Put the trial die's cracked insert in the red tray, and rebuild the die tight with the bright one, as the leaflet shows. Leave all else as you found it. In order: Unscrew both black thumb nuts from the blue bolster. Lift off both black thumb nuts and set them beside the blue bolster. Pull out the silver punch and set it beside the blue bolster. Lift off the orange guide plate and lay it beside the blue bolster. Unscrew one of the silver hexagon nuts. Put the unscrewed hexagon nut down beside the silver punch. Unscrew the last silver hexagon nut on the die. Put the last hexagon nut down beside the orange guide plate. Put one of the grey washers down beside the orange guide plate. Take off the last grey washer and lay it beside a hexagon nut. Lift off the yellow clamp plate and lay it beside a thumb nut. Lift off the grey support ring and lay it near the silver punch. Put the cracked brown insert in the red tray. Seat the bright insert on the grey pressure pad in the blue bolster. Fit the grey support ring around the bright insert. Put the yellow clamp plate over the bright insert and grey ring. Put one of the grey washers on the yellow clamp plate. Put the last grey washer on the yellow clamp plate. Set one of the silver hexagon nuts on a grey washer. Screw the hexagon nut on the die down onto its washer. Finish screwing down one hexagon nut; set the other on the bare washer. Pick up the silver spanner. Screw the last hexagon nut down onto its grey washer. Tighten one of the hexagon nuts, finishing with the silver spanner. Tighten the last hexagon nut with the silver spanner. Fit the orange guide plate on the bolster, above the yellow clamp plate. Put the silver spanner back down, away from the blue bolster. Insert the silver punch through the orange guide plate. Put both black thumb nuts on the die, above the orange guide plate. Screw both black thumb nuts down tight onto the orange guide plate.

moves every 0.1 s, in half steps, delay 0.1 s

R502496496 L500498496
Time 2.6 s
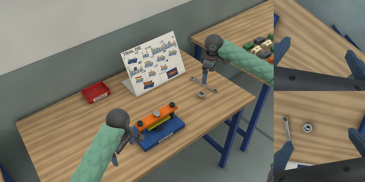C543 R586735517501600500448501415110e692735475 L475736398500600500448500415110e436699279

B502499497
B506498490
L502498500 B512495480
B518493470
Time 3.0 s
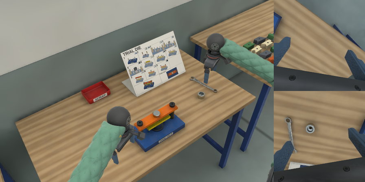C543 R590734518501600500446501416110e693735475 L476735402500600500446500416110e435699282

R500500502 B523490460
B527488452
B531486446
B534485441
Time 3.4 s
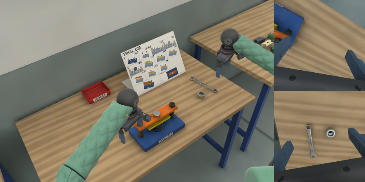C543 R613735530501600500435500424110e708735473 L485736429500600500435500424110e429699312

B535485439
B535484437
B535484438
B535484439
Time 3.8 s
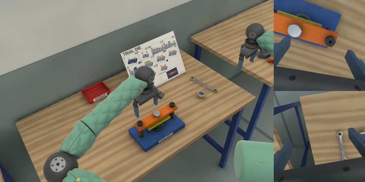C543 R648735539501600500422500437110e730735465 L503736464500600500422500437110e426699359

B533485442
B530487448
B526489455
B520491464
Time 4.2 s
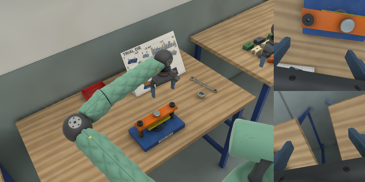C543 R680735542500600500413500451110e750735455 L525736493500600499413500451110e432699404

B514493474
B509496484
hold
hold
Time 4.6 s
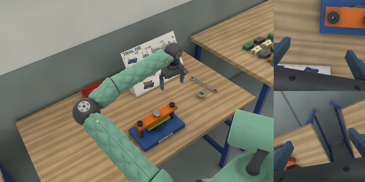C543 R694735542500600500409500458110e759735449 L536735503500600500409500457110e437699424

hold
hold
hold
hold
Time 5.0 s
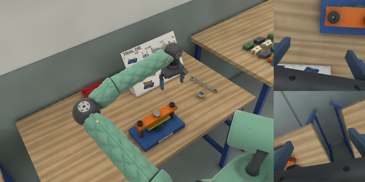C543 R693735542501600500409500458110e759735449 L535736503500600500409500457110e437699425

hold
hold
L485502483500508500500
L467508467502518500500
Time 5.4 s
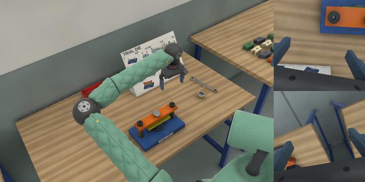C543 R693735542501600500410500457110e759735449 L535736503500600500409500458110e437699425

L448512450502528500500
R498496496 L437514439500536500500
L431518433500540500500e445530442
L431520431500540500500
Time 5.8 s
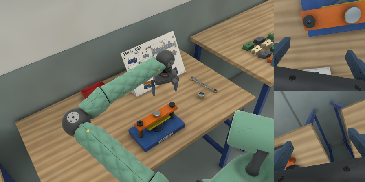C543 R693735542501600500410500457110e759735449 L523739491500600501402500481110e427704415

L431518431498538500500
L429520431498540500500
L429520431500540500500e453534428
L431518431500538500500e455526422
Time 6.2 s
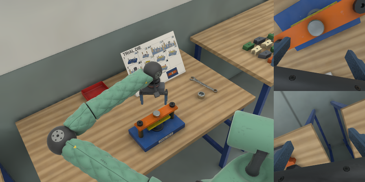C543 R693735542500600500409500457110e759735449 L508744477500600501401500511110e414711399

L433518433498538500500
L440516443498534502460
L454512456500526502460
L469506469500518500460
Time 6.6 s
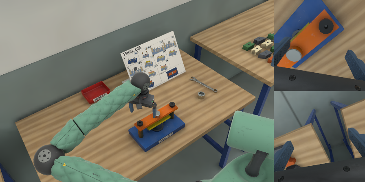C543 R693735542500600500409500457110e759735449 L494748464500600501407500538110e404717380

L487502483498508500460
L494500494498502500462
hold
hold
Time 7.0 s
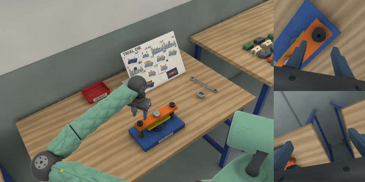C543 R693735542500600500410500457110e759735449 L491749461500600500410500543049e402719375

hold
hold
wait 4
L500496496
L500494496
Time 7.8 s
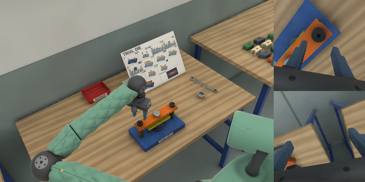C543 R693735542501600500410500457110e759735449 L491749461500600500410500543049e402719375

L498496496
hold
hold
hold
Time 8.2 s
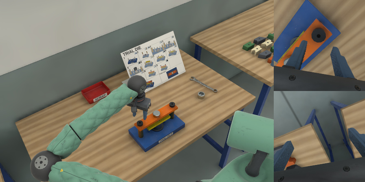C543 R693735542501600500410500457110e759735449 L491749461500600500410500543049e402719375

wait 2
R498494496
R496494496502502500500
R496492496
R496492494502502500500
R494490494
